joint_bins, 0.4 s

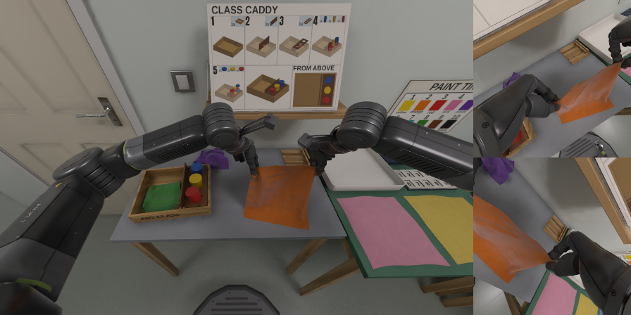R joints 87 59 -77 120 66 -89 52, 441 -257 219, -17 -15 -97, 98 6 -18, 0, tips 14 39 125, 24 47 125, 7 49 126, -10 43 56, -22 42 50. L joints 79 20 -70 106 61 -85 81, 438 -56 226, -24 -31 -92, -97 13 21, 0, tips 16 -39 126, 25 -49 125, 7 -49 127, -10 -43 56, -22 -42 51. Torso joints 296. Base. Head 0 42. Camera 95 -2 611, 72 0 -70, 0 -100 0

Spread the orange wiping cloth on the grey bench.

125 125 127 120 124 133 124 0 128 128 128 128 128 128 128 128 128 128 128 128 128 128 128 124 127 124 119 124 136 122 0 128 128 128 128 128 128 128 128 128 128 128 128 128 128 128 128 128 128 128 128 128
